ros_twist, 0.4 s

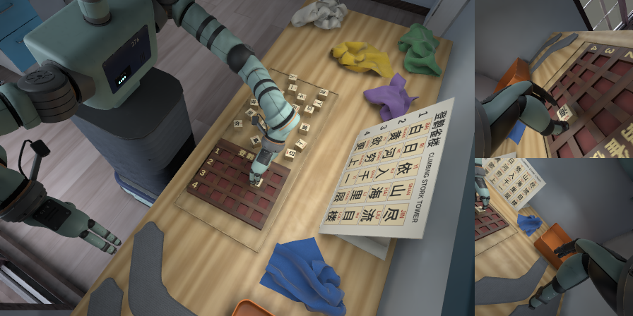R 418 -425 1083, 0 0 -100, 100 -1 0, 81, tips 13 -10 103, 18 89 104, 3 90 105. L 591 -71 830, 1 -1 -100, 0 100 -1, 22, tips 12 -15 104, 13 -63 105, 6 -37 56. Base. Camera 710 -408 1580, -24 42 -87, 88 48 -1

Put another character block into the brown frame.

right_twist: {linear: {x: 0.000, y: 0.000, z: 0.000}, angular: {x: 0.00, y: 0.00, z: 0.00}}
right_gripper: {position: 0.081}
right_thumb: {thumb_x: 0.000, thumb_y: 0.000, thumb_z: 0.000}
right_index: {index_x: 0.000, index_y: 0.000, index_z: 0.000}
right_middle: {middle_x: 0.000, middle_y: 0.000, middle_z: 0.000}
left_twist: {linear: {x: -0.035, y: 0.215, z: 0.008}, angular: {x: 0.01, y: 0.01, z: 0.08}}
left_gripper: {position: 0.023}
left_thumb: {thumb_x: 0.000, thumb_y: 0.000, thumb_z: 0.000}
left_index: {index_x: 0.000, index_y: -0.003, index_z: 0.000}
left_middle: {middle_x: 0.000, middle_y: 0.000, middle_z: 0.008}
cmd_vel: {linear: {x: 0.000, y: 0.000}, angular: {z: 0.000}}
